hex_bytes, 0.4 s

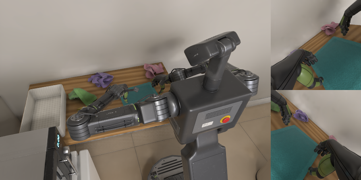R 109 889 899, -18 98 3, -55 -13 82, 52, tips 15 14 124, 21 80 126, 4 81 125, -13 80 122, -27 82 109. L -85 888 833, 14 98 13, 3 13 -99, 52, tips 15 -14 124, 21 -80 125, 4 -80 125, -12 -80 122, -28 -82 109. Base. Camera 1863, -2 71 71, 100 3 0

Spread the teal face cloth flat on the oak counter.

7DA8F290188D7E6A3E8DE7FB7EF7FB8007F07FA8007D780180080080080080080077576E8E77877EF56B8F98017FC80180080E80080081980A800800800800800800800800800
